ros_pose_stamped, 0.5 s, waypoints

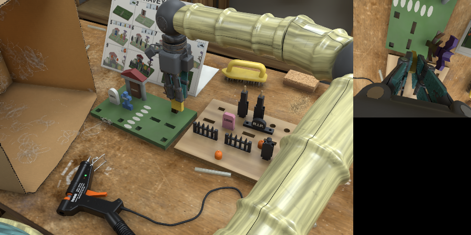R 774 -165 146, -1 0 -100, 89 -46 -1, 11. Base. Camera -54 -280 782, 74 11 -66, 11 -99 -4
pose: {position: {x: 0.7736, y: -0.1646, z: 0.1461}, orientation: {x: -0.855, y: -0.518, z: 0.003, w: 0.001}}
gripper: {position: 0.0111}
base: {forward: 0.0000, left: 0.0000, turn_left: 0.000}

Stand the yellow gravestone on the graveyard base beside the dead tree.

pose: {position: {x: 0.7902, y: -0.0962, z: 0.1406}, orientation: {x: -0.857, y: -0.516, z: 0.000, w: 0.003}}
gripper: {position: 0.0070}
